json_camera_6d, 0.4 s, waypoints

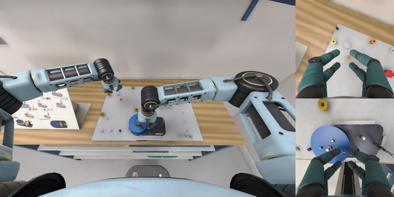R -11 136 523, -9 62 78, 100 6 7, 16, tips 19 -17 131, 19 16 131, -19 15 131, -19 -16 131. L -217 -64 621, -15 25 96, 93 -29 23, 22, tips 19 19 131, 19 -19 131, -19 -19 131, -19 19 131. Base. Head 0 52. Camera 581, 0 -62 -78
{"right": {"position": [-0.011, 0.136, 0.523], "rotation": [0.002, -0.779, 0.627, 0.996, 0.056, 0.066], "gripper": 0.016, "thumb": [0.019, -0.017, 0.131], "index": [0.019, 0.016, 0.131], "middle": [-0.019, 0.015, 0.131], "ring": [-0.019, -0.016, 0.131]}, "left": {"position": [-0.217, -0.064, 0.621], "rotation": [-0.338, -0.922, 0.189, 0.929, -0.294, 0.227], "gripper": 0.022, "thumb": [0.019, 0.019, 0.131], "index": [0.019, -0.019, 0.131], "middle": [-0.019, -0.019, 0.131], "ring": [-0.019, 0.019, 0.131]}, "base": [0.000, 0.000, 0.000], "head": [0.001, 0.899]}

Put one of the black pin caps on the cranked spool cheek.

{"right": {"position": [0.040, 0.076, 0.498], "rotation": [0.076, -0.828, 0.556, 0.995, 0.095, 0.006], "gripper": 0.027, "thumb": [0.019, -0.022, 0.131], "index": [0.019, 0.022, 0.131], "middle": [-0.019, 0.022, 0.131], "ring": [-0.019, -0.022, 0.131]}, "left": {"position": [-0.195, 0.059, 0.577], "rotation": [-0.711, -0.703, 0.020, 0.622, -0.615, 0.485], "gripper": 0.022, "thumb": [0.019, 0.019, 0.132], "index": [0.019, -0.020, 0.131], "middle": [-0.019, -0.019, 0.131], "ring": [-0.019, 0.020, 0.131]}, "base": [0.000, 0.000, 0.000], "head": [0.001, 0.899]}
